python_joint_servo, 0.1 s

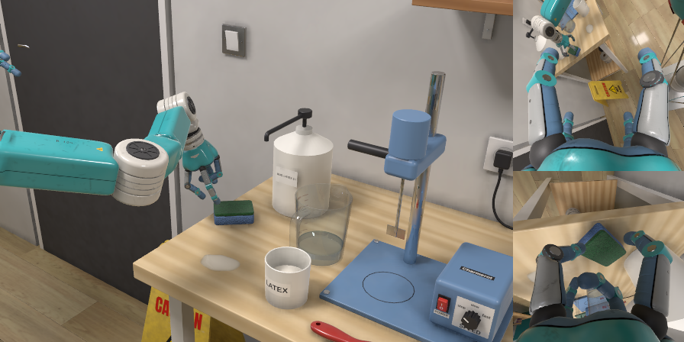R joints 57 53 -48 81 -128 92 -99, 580 -395 80, 25 -29 -93, 63 -68 38, 2, tips 0 -33 123, 53 0 123, 0 -17 79, -53 0 123. L joints 67 49 -29 134 -89 73 -69, 330 42 327, 16 -76 -63, -97 -24 3, 126, tips 0 73 123, 73 0 123, 0 -73 123, -73 0 123. Torso joints 475. Camera -337 -1158 688, 74 52 -43, 58 -81 1
right.servo_j([0.998, 0.920, -0.842, 1.421, -2.236, 1.604, -1.728])
right.gripper.move(0.002)
right.move_thumb(0.000, -0.033, 0.123)
right.move_index(0.053, 0.000, 0.123)
right.move_middle(0.000, -0.017, 0.079)
right.move_ring(-0.053, 0.000, 0.123)
left.servo_j([1.172, 0.853, -0.502, 2.344, -1.559, 1.268, -1.204])
left.gripper.move(0.126)
left.move_thumb(0.000, 0.073, 0.123)
left.move_index(0.073, 0.000, 0.123)
left.move_middle(0.000, -0.073, 0.123)
left.move_ring(-0.073, 0.000, 0.123)
torso.move(0.475)

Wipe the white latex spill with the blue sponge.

right.servo_j([0.994, 0.919, -0.843, 1.413, -2.238, 1.592, -1.732])
